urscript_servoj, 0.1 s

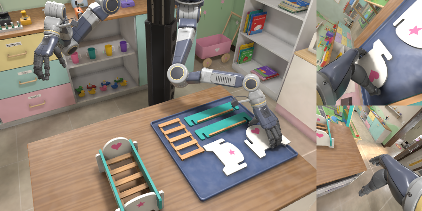R joints 37 58 -40 103 39 -98 26, 549 -205 1046, 10 11 -99, 99 4 10, 96, tips 15 -12 123, 21 106 124, 4 106 125, -13 107 122, -28 104 102. L joints 14 50 79 81 -26 -61 -51, 357 639 800, -9 10 -99, -68 -73 -1, 96, tips 15 21 118, 21 -117 118, 4 -117 119, -12 -116 116, -28 -104 102. Torso joints 556. Base. Camera 1225 517 1609, -71 -29 -64, -37 93 -1
servoj([0.6458, 1.0149, -0.6954, 1.7994, 0.6723, -1.7161, 0.4469]) # right
rq_move(0) # right
set_thumb([0.015, -0.012, 0.123]) # right
set_index([0.021, 0.106, 0.124]) # right
set_middle([0.004, 0.106, 0.125]) # right
set_ring([-0.013, 0.107, 0.122]) # right
set_little([-0.028, 0.104, 0.102]) # right
servoj([0.2484, 0.8663, 1.3789, 1.4216, -0.4465, -1.0717, -0.8947]) # left
rq_move(0) # left
set_thumb([0.015, 0.021, 0.118]) # left
set_index([0.021, -0.117, 0.118]) # left
set_middle([0.004, -0.117, 0.119]) # left
set_ring([-0.012, -0.116, 0.116]) # left
set_little([-0.028, -0.104, 0.102]) # left
set_torso([0.556])
set_base([0.000, 0.000, 0.0000])

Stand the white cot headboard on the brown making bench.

servoj([0.2476, 0.8659, 1.3817, 1.4152, -0.4471, -1.0725, -0.8893]) # left
set_thumb([0.016, 0.024, 0.117]) # left
set_index([0.021, -0.119, 0.117]) # left
set_middle([0.004, -0.119, 0.118]) # left
set_ring([-0.012, -0.118, 0.115]) # left
set_little([-0.028, -0.105, 0.101]) # left
